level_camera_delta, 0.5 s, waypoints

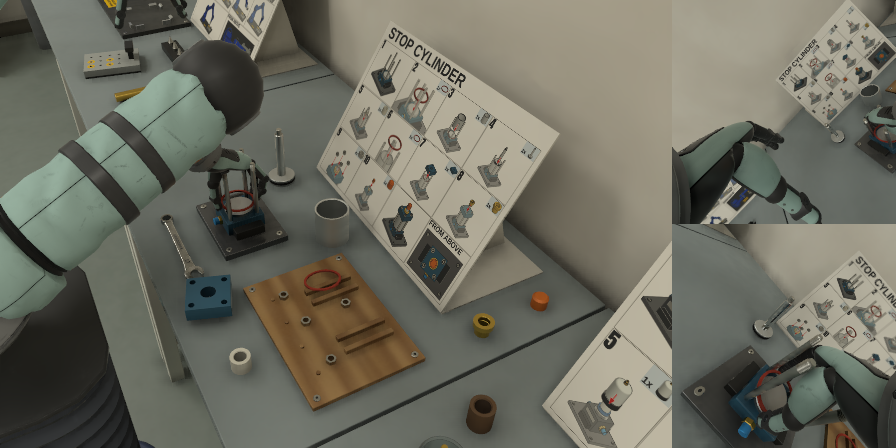R -167 629 831, -1 100 1, 85 0 53, 53, tips 13 6 104, 20 71 105, 5 72 105. L -291 374 964, 0 100 0, -88 0 -47, 81, tips 13 10 103, 18 -89 104, 3 -90 105. Camera 687, 0 64 77, 100 0 0

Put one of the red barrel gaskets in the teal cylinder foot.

R500507500500500500485t500503500i500499500m500499500 L500500500500500500500
